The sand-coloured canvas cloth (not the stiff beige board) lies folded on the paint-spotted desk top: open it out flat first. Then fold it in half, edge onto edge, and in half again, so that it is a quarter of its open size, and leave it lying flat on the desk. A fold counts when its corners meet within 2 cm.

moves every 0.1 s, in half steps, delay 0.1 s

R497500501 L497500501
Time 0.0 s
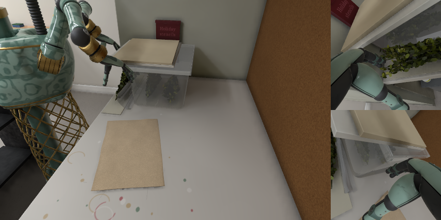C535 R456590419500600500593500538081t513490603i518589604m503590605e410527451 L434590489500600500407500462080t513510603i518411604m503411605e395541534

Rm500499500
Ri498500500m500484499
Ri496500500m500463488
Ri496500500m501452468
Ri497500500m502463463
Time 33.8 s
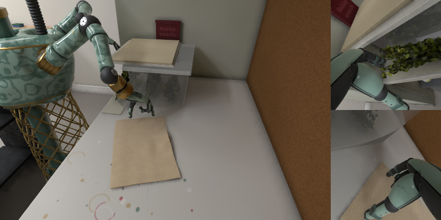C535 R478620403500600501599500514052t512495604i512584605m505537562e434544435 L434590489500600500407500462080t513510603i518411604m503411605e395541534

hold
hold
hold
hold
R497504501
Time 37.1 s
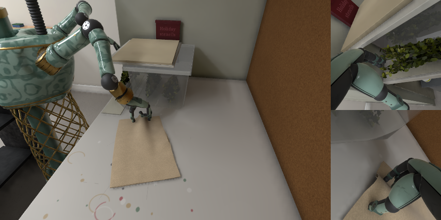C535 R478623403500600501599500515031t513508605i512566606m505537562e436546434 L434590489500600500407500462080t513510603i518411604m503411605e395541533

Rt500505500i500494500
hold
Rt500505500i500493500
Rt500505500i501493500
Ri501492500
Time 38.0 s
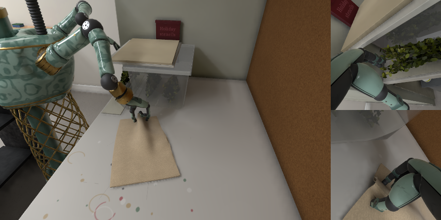C535 R478623403501600501599499515021t512513605i512556606m505537562e436546433 L434590489500600500407500462080t513510603i518411604m503411605e395541533

Ri501493500
Rt501506500i501493500
Rt501507499i501492499
Rt500507499i500497499
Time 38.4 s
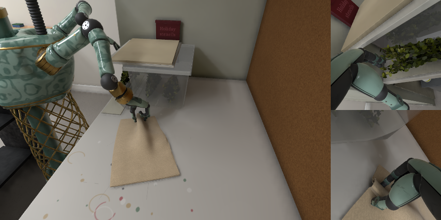C535 R478623403501600501599499515014t512517605i513550606m505537562e436546434 L434590489500600500407500462080t513510603i518411604m503411605e395541533

Rt500507500
Rt500502500i500498499
Rt501508498i502490497
Rt501514496i503483494m500500497
Rt502518495i504480492
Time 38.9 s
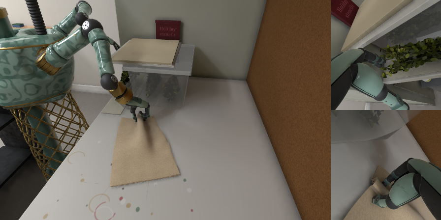C535 R478623403500600501599500515010t512520604i514547605m505537562e436546434 L434590489500600500407500462080t513510603i518411604m503411605e395541533

Ri503484493
Ri503485494m500500497
hold
Rm500500497
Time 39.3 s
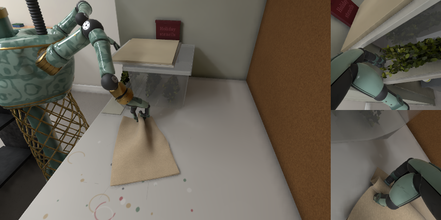C535 R478623403500600501599500515004t513523603i514544605m505537558e436546434 L434590489500600500407500462080t513510603i518411604m503411605e395541533

Ri503484494m500500497
R496486500498502499500t501512498i502486495
R494460500496504498500t501510498i502488495m500500498
R494434500494506498500i502488495m500500498
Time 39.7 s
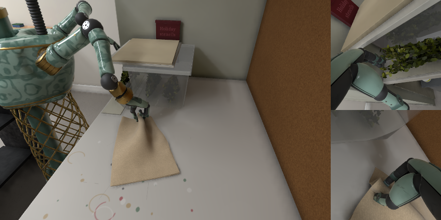C535 R478622403500600500599500514004t513524604i514544606m505537555e435545434 L434590489500600500407500462080t513510603i518411604m503411605e395541533

R494416500494508498500t501510498m500501498
R493410501492508499500t501509498i502489496e475474535
R494412500492508499500i500490496e476480536
R496414500493508497500e477482529
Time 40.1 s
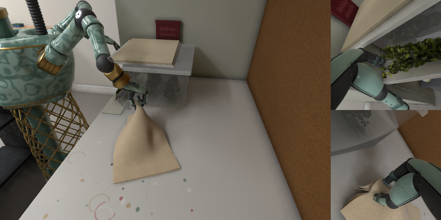C535 R477605402502600496600499509004t513524604i516543605m505538553e428538441 L434590489500600500407500462080t513510603i518411604m503411605e395541534

R496414498493508497500t501508498e477486523
R494412498493508497500e481488520
R494412500494508498500i502491497e484490517
R494412500493508497500e486492512
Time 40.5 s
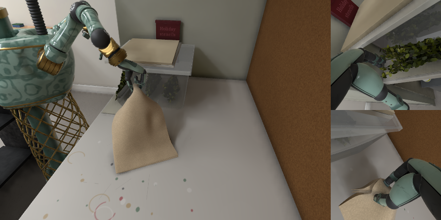C535 R477584401503599489600497502005t512523604i514543605m505538553e422533448 L434590489500600500407500462080t513510603i518411604m503411605e395541534

R494414500493508497500e489494506
R494414500493508497500e491494501
R494414498493508497500e494494493
R494412498493508497500e496494488
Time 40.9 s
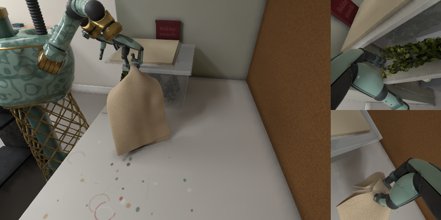C535 R476565401504599484600495496005t512523604i515544606m505538553e418531449 L434590489500600500407500462080t513510603i518411604m503411605e395541534

R494414498493508497500e499494482
R496442483493506501500
R497480460491504505500
R500518444492502508500
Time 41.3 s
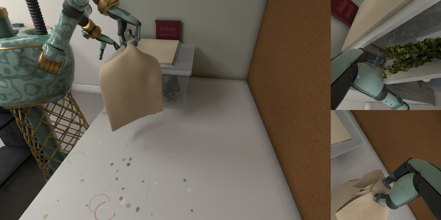C535 R475550398503598479600495491005t512523604i515544606m505538553e419530443 L434590489500600500407500462080t513510603i518411604m503411605e395541534

R499546439494502508500
R500562444
R498570452501500503500
R495574459504500500500e523516477
